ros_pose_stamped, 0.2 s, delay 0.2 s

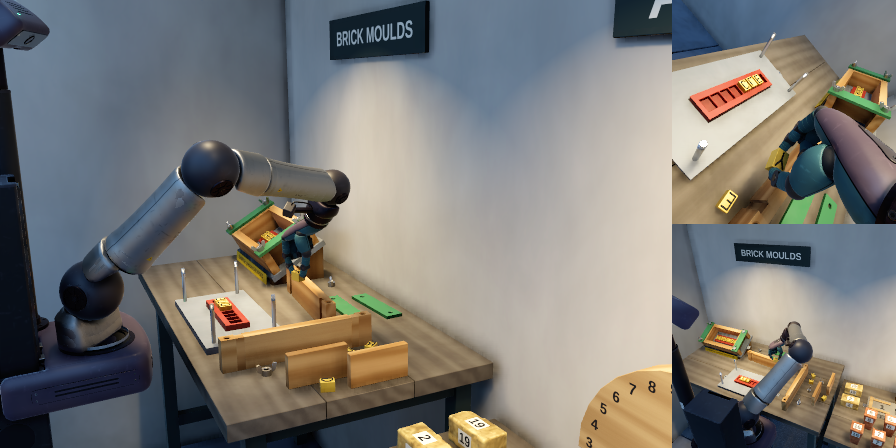R 522 76 137, 0 0 -100, -27 96 0, 13, tips 15 27 124, 15 66 125, 7 45 63, -10 42 56, -22 42 51. Base. Camera -68 -1269 575, 45 87 -22, 89 -46 -2
pose: {position: {x: 0.5219, y: 0.0756, z: 0.1368}, orientation: {x: -0.134, y: 0.991, z: -0.002, w: 0.002}}
gripper: {position: 0.0129}
thumb: {thumb_x: 0.0153, thumb_y: 0.0273, thumb_z: 0.1239}
index: {index_x: 0.0150, index_y: 0.0655, index_z: 0.1249}
middle: {middle_x: 0.0065, middle_y: 0.0449, middle_z: 0.0629}
ring: {ring_x: -0.0101, ring_y: 0.0418, ring_z: 0.0564}
little: {little_x: -0.0218, little_y: 0.0416, little_z: 0.0508}
base: {forward: 0.0000, left: 0.0000, turn_left: 0.000}

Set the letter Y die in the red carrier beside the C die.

pose: {position: {x: 0.4422, y: 0.1305, z: 0.1332}, orientation: {x: -0.466, y: 0.885, z: -0.002, w: 0.000}}
gripper: {position: 0.0000}
thumb: {thumb_x: 0.0161, thumb_y: 0.0370, thumb_z: 0.1217}
index: {index_x: 0.0165, index_y: 0.0566, index_z: 0.1230}
middle: {middle_x: 0.0065, middle_y: 0.0452, middle_z: 0.0625}
ring: {ring_x: -0.0105, ring_y: 0.0415, ring_z: 0.0568}
little: {little_x: -0.0213, little_y: 0.0414, little_z: 0.0507}
